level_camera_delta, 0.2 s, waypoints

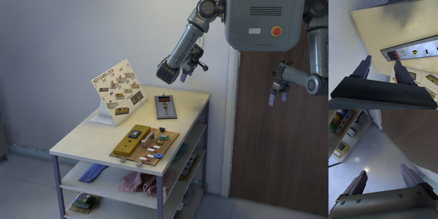R 634 933 2048, -6 99 10, 82 -1 57, 94. L 124 849 2226, -22 87 44, -59 24 -77, 65. Base. Camera 1040, 0 43 90, 100 1 0

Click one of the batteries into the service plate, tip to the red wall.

R500500499 L490505472495513508460
